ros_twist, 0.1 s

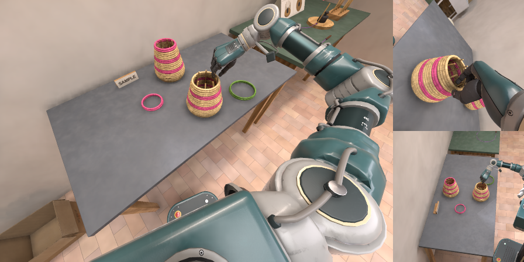R 536 -296 171, 30 13 -95, -4 99 12, 9, tips 15 30 125, 15 63 126, 7 44 68, -10 41 61, -21 40 55. Base. Camera 115 -30 534, 47 -19 -86, -38 -93 0

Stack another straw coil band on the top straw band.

twist: {linear: {x: 0.005, y: 0.000, z: 0.012}, angular: {x: 0.00, y: 0.00, z: 0.00}}
gripper: {position: 0.011}
thumb: {thumb_x: 0.000, thumb_y: 0.000, thumb_z: 0.000}
index: {index_x: 0.000, index_y: 0.000, index_z: 0.000}
middle: {middle_x: 0.000, middle_y: 0.000, middle_z: 0.010}
ring: {ring_x: 0.000, ring_y: -0.003, ring_z: 0.010}
little: {little_x: 0.000, little_y: 0.000, little_z: 0.000}
cmd_vel: {linear: {x: 0.000, y: 0.000}, angular: {z: 0.00}}
